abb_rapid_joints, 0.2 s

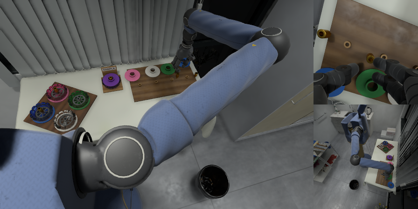R joints 108 63 -127 90 -69 7 4, 737 -617 1018, 0 0 -100, -38 92 0, 25, tips 0 -24 177, 15 23 178, -15 23 178. Torso joints 859. Base. Camera -48 -267 1908, 50 -14 -86, -16 -99 7
MoveAbsJ [107.7,63.1,-126.9,90.4,-68.7,7.3,3.7], vmax, fine, tool0;
g_MoveTo 24.8;
Set_thumb [0.0,-24.3,176.7];
Set_index [15.2,23.0,178.2];
Set_middle [-15.2,23.1,178.0];
Set_torso [858.8];
Set_base [0.0,0.0,0.0];

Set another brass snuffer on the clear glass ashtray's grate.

g_MoveTo 24.3;
Set_thumb [0.0,-23.7,176.7];
Set_index [15.2,22.6,178.2];
Set_middle [-15.2,23.4,177.9];
